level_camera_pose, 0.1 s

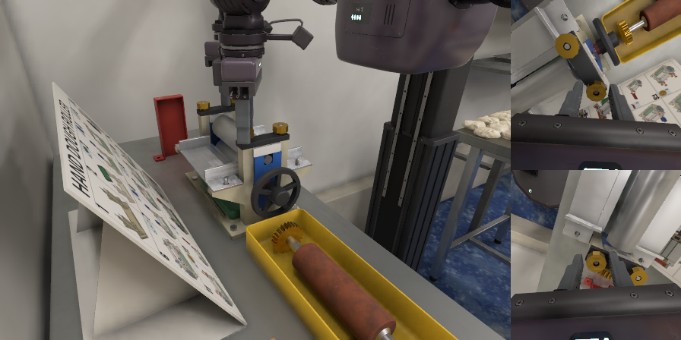R -53 194 711, 0 100 0, -54 0 -84, 37. L -18 194 503, 0 100 0, -10 0 -100, 37. Base. Camera 391, 0 47 88, 100 1 0
R487548428500600500446500416037 L495548376500600500490500400037 B500500500

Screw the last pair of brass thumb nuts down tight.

R487548428500600500494500400037 L495549376500600499540500408037
